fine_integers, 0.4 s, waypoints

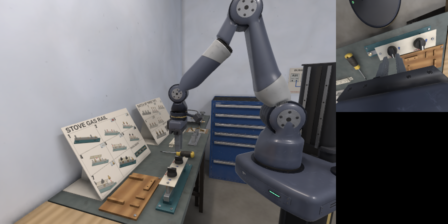R 354 -207 154, 1 0 -100, 65 76 0, 22. Base. Camera 631 390 438, -36 -91 -20, -93 37 -2
35418,-20715,15352,10805,29427,-1,2177,0,0,0

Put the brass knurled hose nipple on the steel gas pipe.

35475,-20642,15329,10809,29429,-2,2177,-1435,-1936,0
